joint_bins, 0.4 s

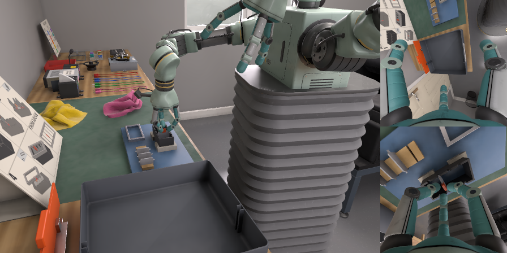R joints 79 15 -89 101 -144 120 0, 459 -38 86, 3 -12 -99, -73 -68 6, 17, tips 0 -16 147, 15 9 147, -14 8 146. L joints 3 122 38 141 -79 79 -114, 307 249 394, 40 -16 -90, -85 -43 -30, 142, tips 0 82 147, 71 -41 147, -71 -41 147. Torso joints 406. Base. Camera 489 844 513, -12 -89 -44, -99 13 1

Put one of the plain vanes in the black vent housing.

136 116 133 104 137 126 118 39 128 126 127 129 128 127 126 129 128 128 128 128 128 128 128 128 255 128 128 128 128 128 128 128 128 128 128 128 128 128
